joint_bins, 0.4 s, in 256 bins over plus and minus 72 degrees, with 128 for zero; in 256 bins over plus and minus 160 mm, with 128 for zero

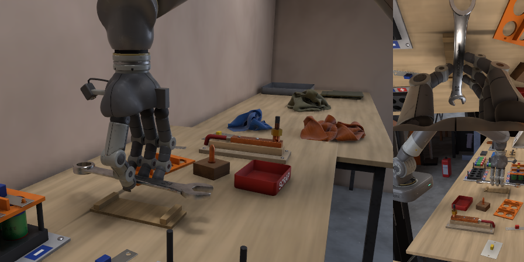R joints 0 36 43 94 -49 73 117, 554 290 70, 1 -3 -100, 9 -100 3, 19, tips 0 -23 175, 30 20 178, 0 20 178, -30 20 178. Torso joints 677. Camera 159 736 286, 51 -83 -23, -85 -53 1

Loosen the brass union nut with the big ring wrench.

136 119 134 128 130 138 115 7 128 128 128 128 128 128 128 128 128 128 128 128 127
